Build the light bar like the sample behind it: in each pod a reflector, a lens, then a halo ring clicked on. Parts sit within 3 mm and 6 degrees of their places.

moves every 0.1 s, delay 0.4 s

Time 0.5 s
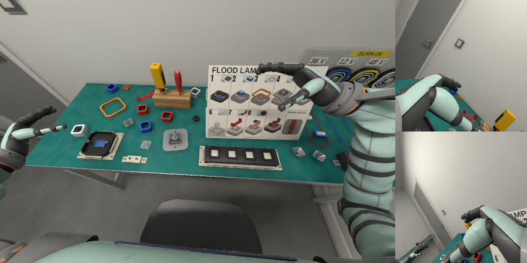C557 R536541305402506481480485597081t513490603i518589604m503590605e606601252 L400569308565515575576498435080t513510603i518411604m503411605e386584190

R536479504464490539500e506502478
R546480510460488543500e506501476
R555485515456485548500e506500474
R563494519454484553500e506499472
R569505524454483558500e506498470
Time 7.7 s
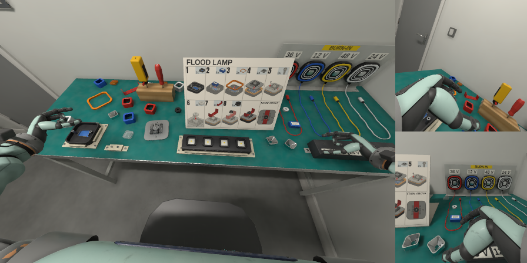C557 R614607308438573530543499590040t513503605i513575606m505537563e622583201 L394584324565534568573500431040t513497605i513425605m505463563e375581205

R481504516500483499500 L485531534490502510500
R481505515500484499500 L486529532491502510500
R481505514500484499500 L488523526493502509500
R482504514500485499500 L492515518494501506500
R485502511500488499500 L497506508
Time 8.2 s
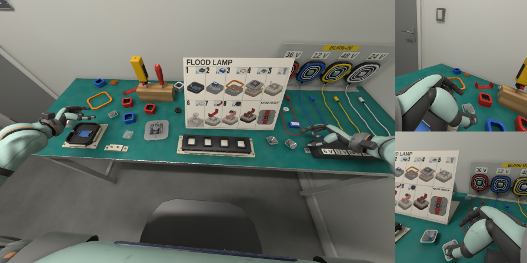C557 R603611316433574508511500599031t513509605i513570606m505537562e624584217 L386603343559558556568500427031t513491605i513430606m505463562e368574228

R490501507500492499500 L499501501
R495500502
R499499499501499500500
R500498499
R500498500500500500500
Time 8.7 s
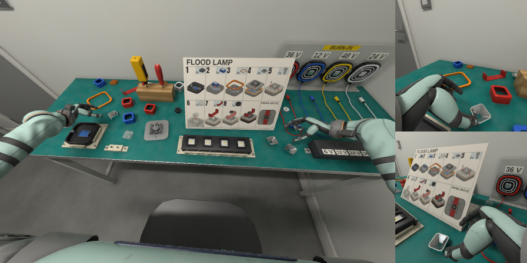C557 R593614323435575488482500598034t513508605i513571606m505537563e623586233 L380615355553572546566500425033t513492605i513429606m505463563e368573244

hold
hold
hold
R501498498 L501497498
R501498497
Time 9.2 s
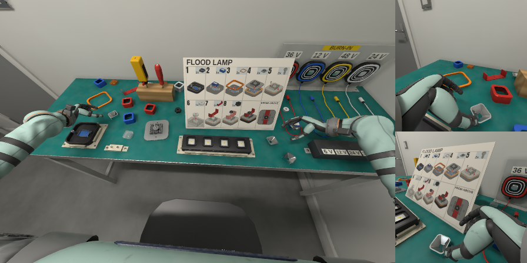C557 R592614324436576486479500598034t513508605i513571606m505537563e623587235 L380615355552572546566500425033t513492605i513429606m505463563e368573244

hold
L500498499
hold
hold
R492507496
